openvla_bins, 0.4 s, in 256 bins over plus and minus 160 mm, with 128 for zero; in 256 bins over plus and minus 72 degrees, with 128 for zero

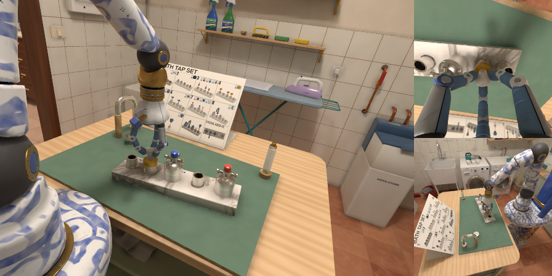R -156 32 638, -13 89 44, -75 -38 54, 21, tips 0 -19 146, 16 9 146, -15 9 145. Base. Camera 440, 13 -89 -44

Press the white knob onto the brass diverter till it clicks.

128 127 127 128 128 128 49 128 111 135 147 139 140 109 140 138 128 128 128
